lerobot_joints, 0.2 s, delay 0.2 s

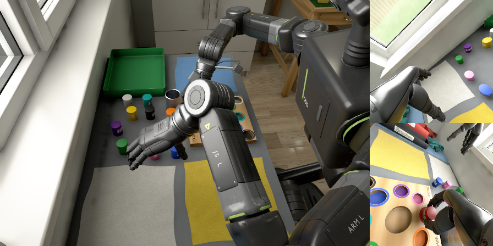R joints 80 59 -70 129 76 -61 9, 418 -125 46, 0 0 -100, 50 87 0, 27, tips 15 25 124, 24 67 125, 6 68 125, -10 43 56, -22 42 51. L joints 100 41 -67 115 62 -97 66, 529 144 177, 0 0 -100, -100 0 0, 96, tips 15 12 123, 21 -106 124, 4 -106 125, -13 -107 122, -28 -104 102. Torso joints 152. Base. Camera 476 502 687, -1 -67 -74, -100 1 0
{"right_j1.pos": 79.9, "right_j2.pos": 58.6, "right_j3.pos": -70.0, "right_j4.pos": 129.0, "right_j5.pos": 75.9, "right_j6.pos": -61.0, "right_j7.pos": 9.0, "right_grip.pos": 29, "right_thumb_x.pos": 15.2, "right_thumb_y.pos": 25.4, "right_thumb_z.pos": 123.9, "right_index_x.pos": 23.6, "right_index_y.pos": 67.5, "right_index_z.pos": 125.2, "right_middle_x.pos": 6.3, "right_middle_y.pos": 68.1, "right_middle_z.pos": 124.7, "right_ring_x.pos": -9.6, "right_ring_y.pos": 42.9, "right_ring_z.pos": 55.8, "right_little_x.pos": -21.8, "right_little_y.pos": 41.6, "right_little_z.pos": 50.7, "left_j1.pos": 100.0, "left_j2.pos": 41.4, "left_j3.pos": -67.2, "left_j4.pos": 114.8, "left_j5.pos": 62.1, "left_j6.pos": -97.1, "left_j7.pos": 65.8, "left_grip.pos": 100, "left_thumb_x.pos": 15.1, "left_thumb_y.pos": 12.0, "left_thumb_z.pos": 123.1, "left_index_x.pos": 21.1, "left_index_y.pos": -105.7, "left_index_z.pos": 124.2, "left_middle_x.pos": 4.0, "left_middle_y.pos": -106.2, "left_middle_z.pos": 125.3, "left_ring_x.pos": -12.5, "left_ring_y.pos": -106.9, "left_ring_z.pos": 121.5, "left_little_x.pos": -28.1, "left_little_y.pos": -104.4, "left_little_z.pos": 102.2, "t1.pos": 152.1, "forward.pos": 0.0, "left.pos": 0.0, "turn_left.pos": 0.0}

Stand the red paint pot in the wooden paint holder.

{"right_j1.pos": 79.8, "right_j2.pos": 58.6, "right_j3.pos": -70.1, "right_j4.pos": 129.1, "right_j5.pos": 75.8, "right_j6.pos": -61.1, "right_j7.pos": 9.0, "right_grip.pos": 34, "right_thumb_x.pos": 15.0, "right_thumb_y.pos": 22.4, "right_thumb_z.pos": 124.3, "right_index_x.pos": 23.9, "right_index_y.pos": 70.5, "right_index_z.pos": 125.4, "right_middle_x.pos": 6.3, "right_middle_y.pos": 71.5, "right_middle_z.pos": 124.9, "right_ring_x.pos": -9.7, "right_ring_y.pos": 43.1, "right_ring_z.pos": 55.7, "right_little_x.pos": -21.3, "right_little_y.pos": 41.3, "right_little_z.pos": 50.9, "left_j1.pos": 100.0, "left_j2.pos": 41.4, "left_j3.pos": -67.1, "left_j4.pos": 114.8, "left_j5.pos": 62.1, "left_j6.pos": -97.1, "left_j7.pos": 65.8, "left_grip.pos": 100, "left_thumb_x.pos": 15.1, "left_thumb_y.pos": 12.0, "left_thumb_z.pos": 123.1, "left_index_x.pos": 21.1, "left_index_y.pos": -105.7, "left_index_z.pos": 124.2, "left_middle_x.pos": 4.0, "left_middle_y.pos": -106.2, "left_middle_z.pos": 125.3, "left_ring_x.pos": -12.5, "left_ring_y.pos": -106.9, "left_ring_z.pos": 121.5, "left_little_x.pos": -28.1, "left_little_y.pos": -104.4, "left_little_z.pos": 102.2, "t1.pos": 152.0, "forward.pos": 0.0, "left.pos": 0.0, "turn_left.pos": 0.0}
